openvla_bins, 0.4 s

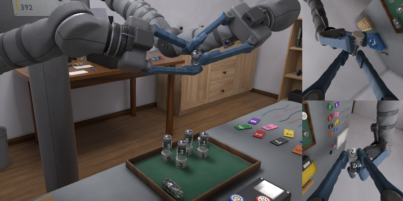R 93 -86 559, 92 16 37, 9 -97 21, 24. L 101 -100 521, -80 46 -39, 57 80 -21, 20. Camera 346, 1 -94 -34

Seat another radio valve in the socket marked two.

128 128 128 128 128 128 0 125 124 120 126 129 129 0
